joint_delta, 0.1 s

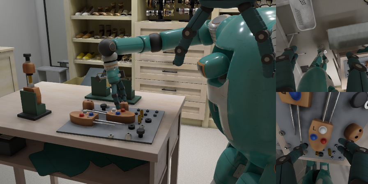R joints 72 50 -56 86 89 -96 148, 473 -185 85, -21 10 -97, -18 -98 -7, 85, tips 0 -52 146, 12 51 147, -12 50 147. L joints 107 113 -67 111 -62 111 -7, 301 437 381, 0 0 -100, 82 -58 -1, 126, tips 0 75 145, 12 -74 147, -12 -74 147. Torso joints 475. Base. Camera 467 852 466, -6 -95 -31, -100 7 0

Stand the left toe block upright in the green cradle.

R507471505414544471496501t500500500i500500501m500501500 L499500499500500500500500
